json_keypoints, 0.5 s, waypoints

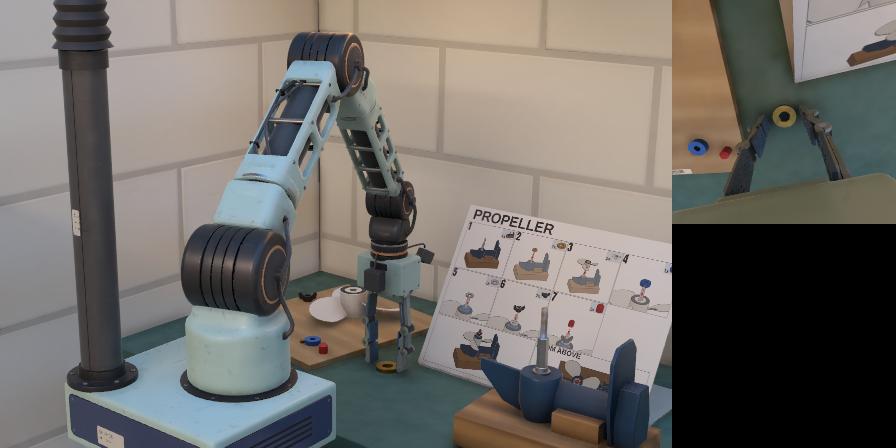R 540 140 28, -1 0 -100, 0 -100 0, 54. Base. Camera -878 -900 744, 75 61 -26, 63 -77 0
{"arm": {"points": [541.2, 140.3, 148.1, 540.2, 177.2, 28.0, 540.3, 102.9, 28.1]}, "base": [0.0, 0.0, 0.000]}

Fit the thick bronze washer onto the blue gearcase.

{"arm": {"points": [540.5, 140.2, 141.3, 539.8, 167.2, 21.3, 540.0, 112.9, 21.4]}, "base": [-0.1, -0.1, 0.000]}
